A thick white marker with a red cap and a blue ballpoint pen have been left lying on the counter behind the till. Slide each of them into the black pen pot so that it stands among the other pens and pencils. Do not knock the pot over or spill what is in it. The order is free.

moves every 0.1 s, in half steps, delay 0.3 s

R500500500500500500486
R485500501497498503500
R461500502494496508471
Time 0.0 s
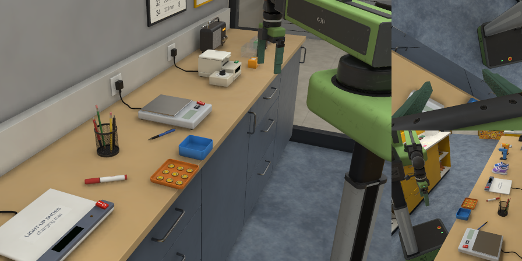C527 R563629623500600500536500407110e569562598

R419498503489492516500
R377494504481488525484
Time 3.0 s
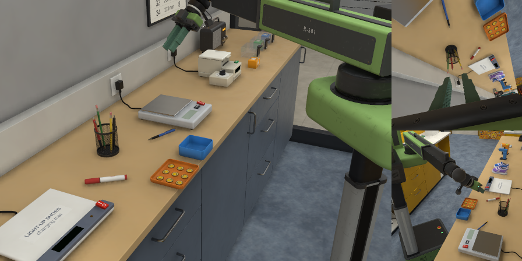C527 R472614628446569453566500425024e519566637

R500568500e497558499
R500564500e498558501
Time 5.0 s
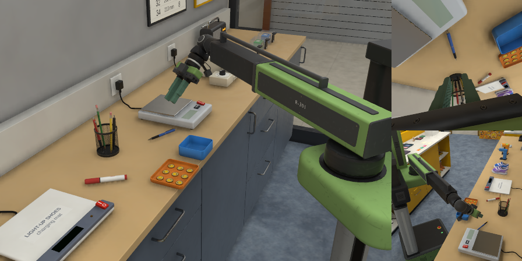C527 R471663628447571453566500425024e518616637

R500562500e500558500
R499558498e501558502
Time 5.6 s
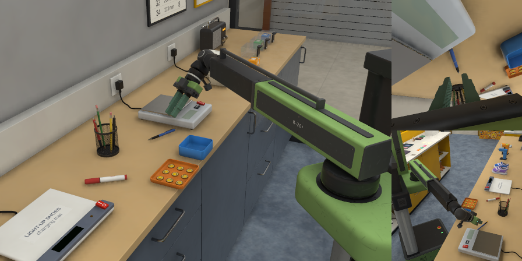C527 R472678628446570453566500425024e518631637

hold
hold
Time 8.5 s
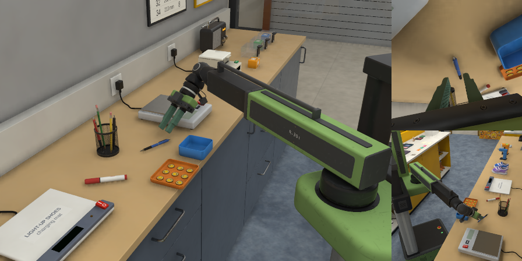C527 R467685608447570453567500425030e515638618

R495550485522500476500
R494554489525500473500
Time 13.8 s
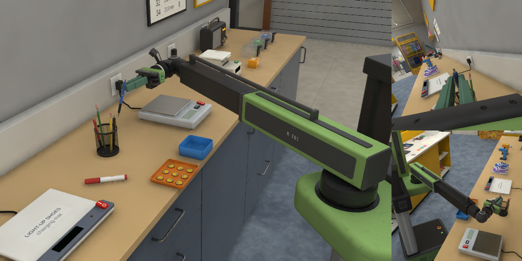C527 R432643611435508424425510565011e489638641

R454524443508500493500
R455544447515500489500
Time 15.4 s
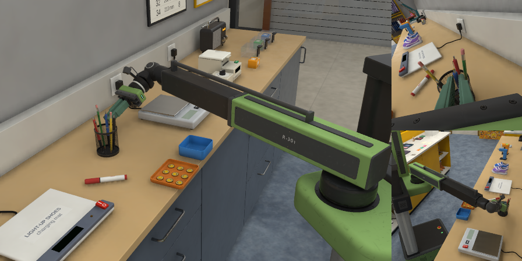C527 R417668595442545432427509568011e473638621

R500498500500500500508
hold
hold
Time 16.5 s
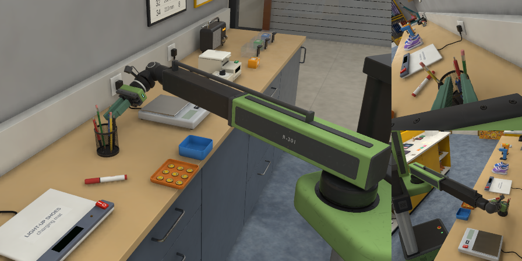C527 R418667595441543431427509568019e474638623

R566528411504530486500
R551548393512534479521
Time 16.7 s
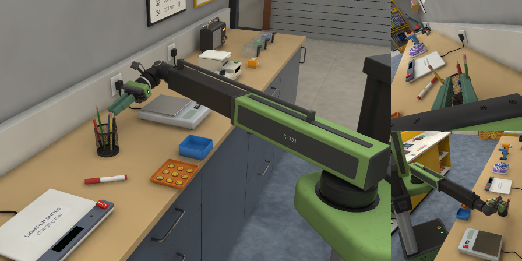C527 R423660599437533429428510568019e480638627

R534560386516534478500
R518562382518532477500
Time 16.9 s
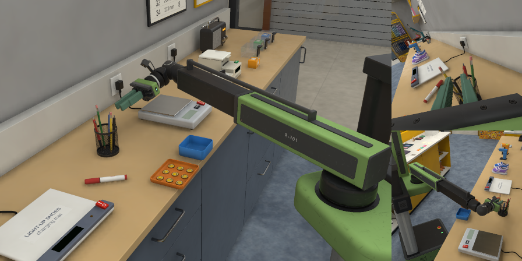C527 R429657597433528432432511572019e489638623

R507562380518530477500
R501560380520530477500
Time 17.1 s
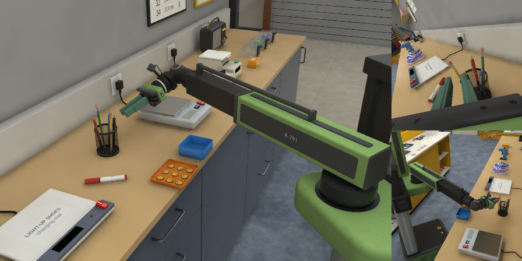C527 R434661588428534439440513579026e498638609

R497558381520530479500
R496554384521528481500
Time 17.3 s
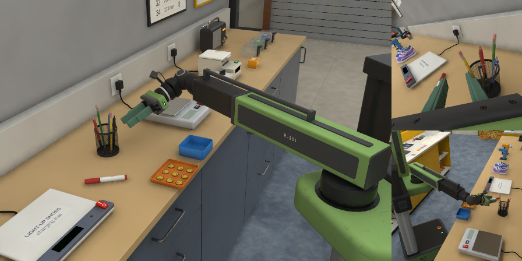C527 R436665579425542449449513585040e502638594

R496548390522526482500
R497542400520522485500
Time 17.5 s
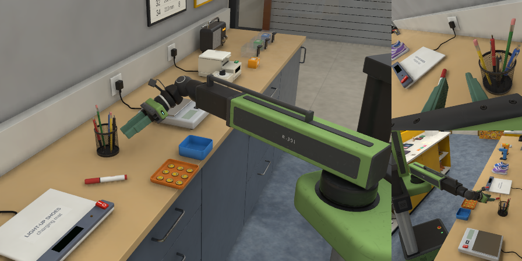C527 R436671568424549457457511590040e504638579

R497530421515518489500
R498520444510512492500
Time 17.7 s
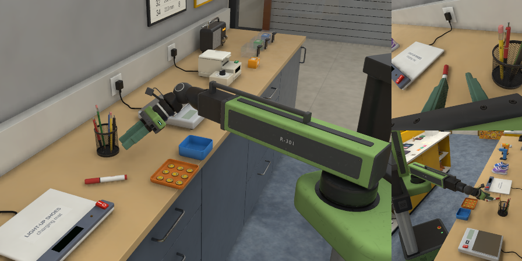C527 R436675558424556467466508594040e505638564

R499512471
hold
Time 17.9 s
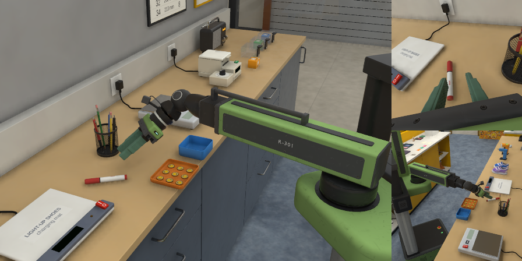C527 R435679550425562476473504596040e506638550

hold
hold
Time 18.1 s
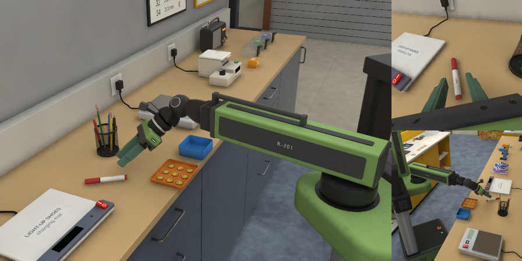C527 R435681544426564482477501597040e506638542

hold
R500502500
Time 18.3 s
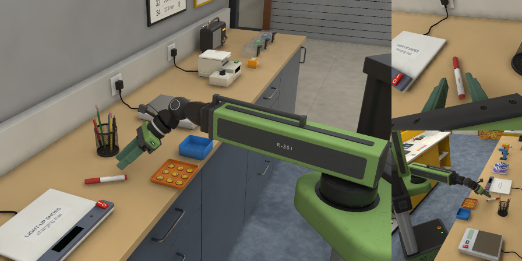C527 R435681543426565483478500598040e506638540

R500510500e499510498
R500518500e499518498
R500520500e499518498
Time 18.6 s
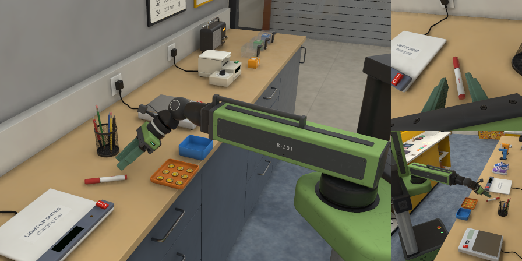C527 R435682543426565483478500598040e506638540

R500512500e499510498
Re499502498
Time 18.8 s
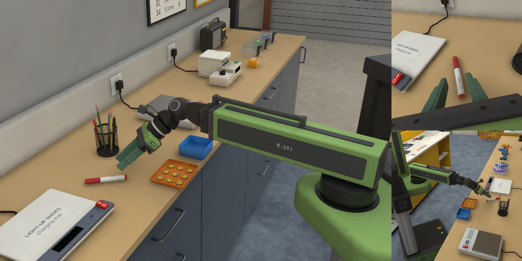C527 R435682543426565483478500598040e506638540

hold
hold
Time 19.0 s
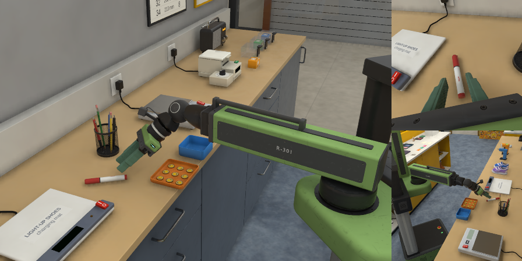C527 R435684543426565483478500598040e506640540

R501516502503500491500
R501532502505500482500
R501548502507500470500
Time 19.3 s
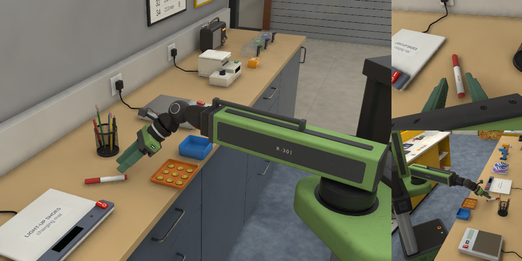C527 R435684543426565483478500598040e506641540

R501552502508500468500
R501544502507500470500
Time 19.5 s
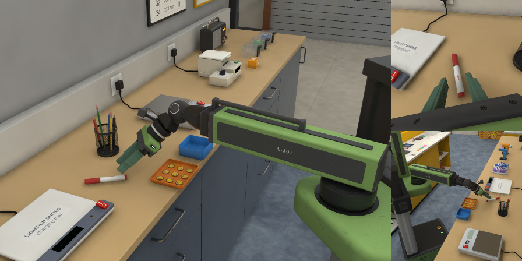C527 R435685543426566483478500598040e506641540

R501534502505500477500
hold
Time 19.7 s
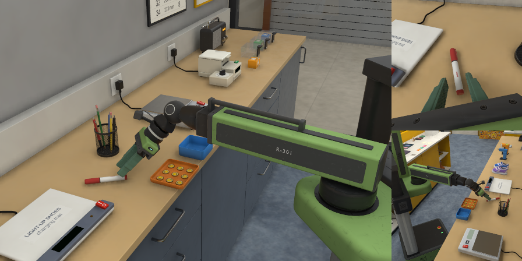C527 R435688543431571484478500597040e502641540

hold
hold
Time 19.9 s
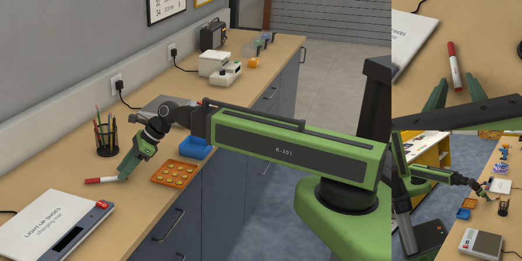C527 R435692543438578486478500597040e498640539

hold
R500500500500500500460
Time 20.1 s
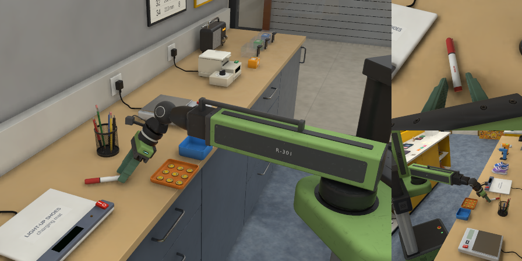C527 R435695543443581487478500597040e496640539

hold
hold
hold
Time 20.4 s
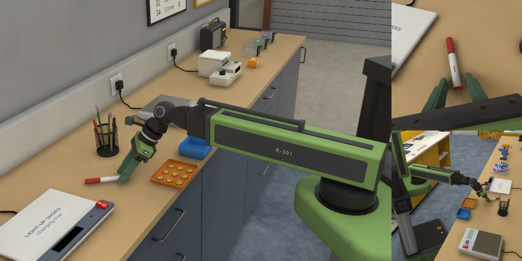C527 R436695543443581487478500597040e495640539

hold
hold
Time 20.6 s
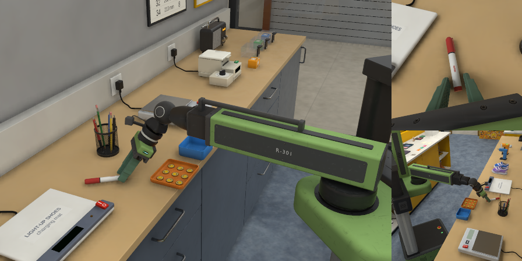C527 R436695543443581487478500597023e495640539

hold
hold
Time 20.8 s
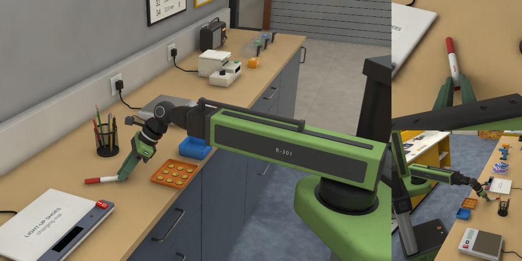C527 R436695543443581487478500597016e495640539

R500488500497500509500
R498472501498500520500
R494452506509498535500
R483440514529496543500
R470448524556494536500
